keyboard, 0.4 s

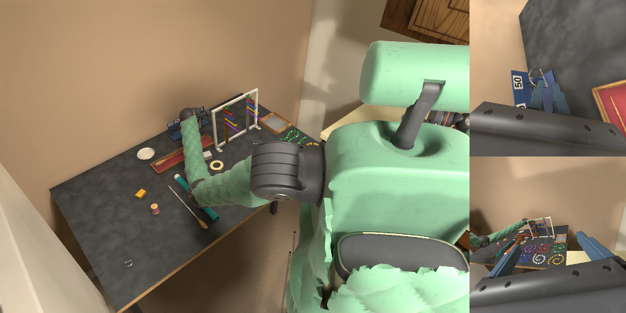R 676 799 1054, -82 9 57, 57 0 82, 110. L -212 1130 1436, 22 67 71, 7 71 -70, 17. Base. Camera 2053, -2 70 71, 100 3 0

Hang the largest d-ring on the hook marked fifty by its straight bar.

R> s1 L> a32 r49 s39 k12 j4 z28
